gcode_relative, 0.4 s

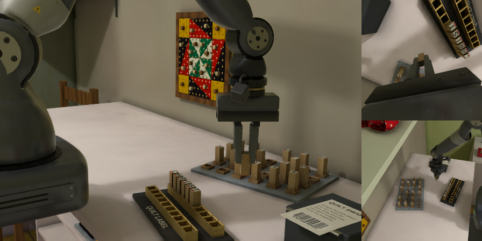R 458 -129 108, 1 0 -100, -84 54 -1, 15. Base. Camera -77 -730 351, 53 82 -21, 84 -54 1

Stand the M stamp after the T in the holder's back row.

G91 G1 X-84.2 Y-7.9 Z-6.1 A0.0 B0.0 C16.3 S0.0
